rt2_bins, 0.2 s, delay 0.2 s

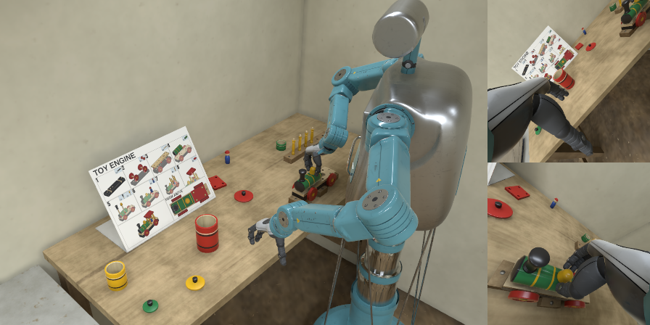R 319 -181 105, -2 0 -100, 76 -65 -1, 32, tips 15 24 124, 21 69 125, 4 72 126. L 285 375 175, 1 0 -100, -89 45 -1, 96, tips 15 12 123, 21 -106 124, 4 -106 125. Base. Camera -63 1315 1092, 35 -77 -53, -91 -41 -1

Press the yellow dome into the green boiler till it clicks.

0 128 128 136 128 128 128 175 128 128 128 128 128 128 128 128 128 128 128 128 128 128 128 0 128 128 128 128 128 128 128 128 128 128 128 128
